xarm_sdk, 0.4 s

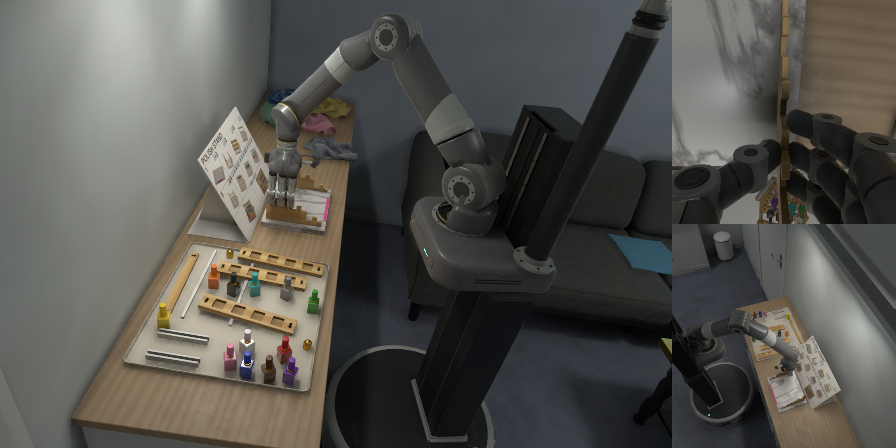R 488 -349 882, 0 8 -100, 18 98 8, 0, tips 0 -13 175, 30 10 178, 0 10 178, -30 11 178. Base. Camera 558 920 1687, -16 -81 -57, -99 10 13
arm.set_servo_cartesian([487.9, -349.2, 881.5, 175.3, -0.6, 169.9])
arm.set_gripper_position(0)
arm.move_thumb(0.0, -12.8, 175.3)
arm.move_index(30.3, 9.8, 178.0)
arm.move_middle(0.0, 10.3, 178.0)
arm.move_ring(-30.3, 10.6, 177.7)
base.move(0.0, 0.0, 0.0)

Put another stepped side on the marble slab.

arm.set_servo_cartesian([486.6, -349.3, 876.4, 175.3, -0.4, 169.8])
arm.move_thumb(0.0, -1.7, 170.2)
arm.move_index(30.3, 2.8, 175.0)
arm.move_middle(0.0, 3.3, 175.0)
arm.move_ring(-30.3, 4.6, 174.7)
base.move(0.2, 0.0, 0.0)
